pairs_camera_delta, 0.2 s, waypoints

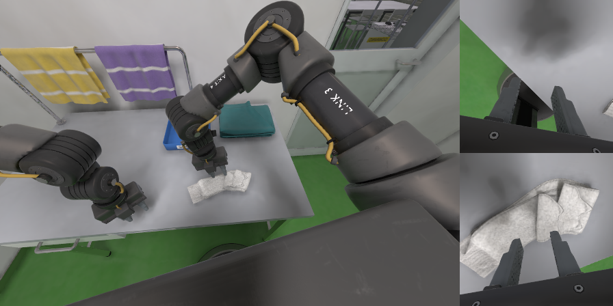R -43 77 588, 25 61 75, 97 -21 -14, 37. L -303 194 499, -1 62 79, 76 -51 41, 42. Base. Head -15 52. Camera 1398, 0 -62 -79

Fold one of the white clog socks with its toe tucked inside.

R: position x=-24 y=+8 z=-5 rotation rx=+0.0 ry=-9.2 rz=-0.4 | L: position x=+0 y=+0 z=+0 | base forward=+0 left=+0 turn_left=+0.0
